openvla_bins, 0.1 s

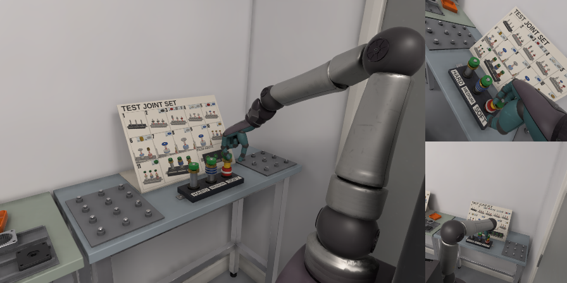R 69 52 915, -2 95 31, -90 -15 40, 17, tips 16 22 124, 17 62 124, 7 45 63, -10 43 56, -22 42 51. Base. Camera 428, 3 -95 -32

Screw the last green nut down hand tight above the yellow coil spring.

127 126 133 128 128 128 59 128 128 128 128 129 129 128 128 128 128 128 128 128 128 128 128 128 128
